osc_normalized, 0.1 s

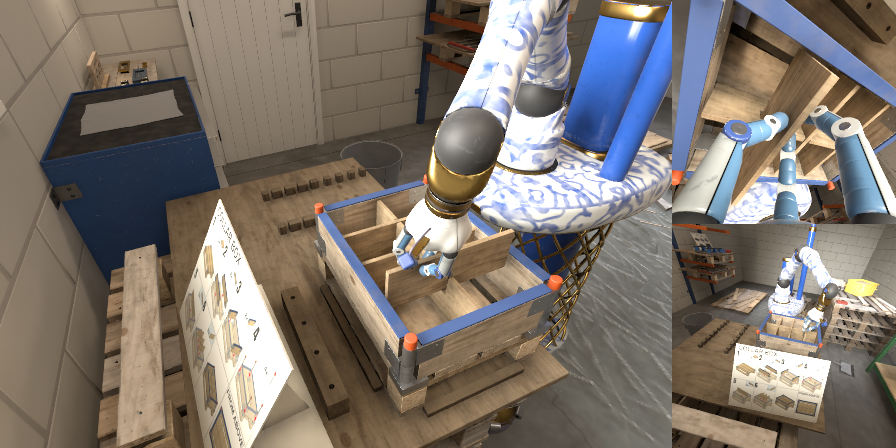R 512 252 384, -2 -22 -97, -1 -97 22, 17, tips 0 -3 146, 17 15 150, -17 16 150. Base. Camera 802 624 823, -28 -75 -60, -92 38 -4

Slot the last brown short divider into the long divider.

[0.003, -0.001, -0.062, 0.000, 0.000, 0.000, 0.98, 0.000, 0.000, 0.000, 0.000, 0.000, 0.000, 0.000, 0.000, 0.000, 0.000, 0.000, 0.000]
